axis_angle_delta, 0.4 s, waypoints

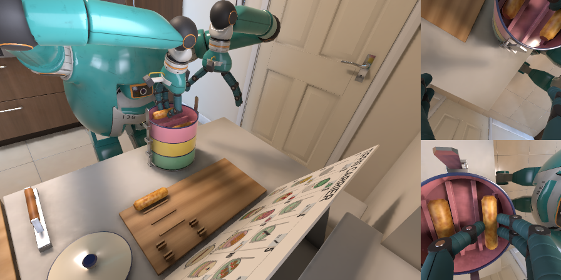R 346 -7 959, -27 1 -96, -96 0 27, 16, tips 0 -17 144, 12 16 146, -12 16 146. L 378 143 985, 1 -1 -100, -87 -49 0, 126, tips 0 91 135, 12 -90 136, -12 -91 136. Camera 862 -325 1283, -58 58 -57, 64 76 12

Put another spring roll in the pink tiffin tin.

right position: 0.0 0.0 -1.0; rotation: 0.43 -0.09 -0.90 0.3; gripper: 0.2; thumb: 0.0 0.6 -0.1; index: 0.0 -0.4 -0.1; middle: 0.0 -0.4 -0.1
left position: 0.0 -0.1 0.0; thumb: 0.0 0.0 0.0; index: 0.0 -0.1 -0.1; middle: 0.0 0.0 0.0
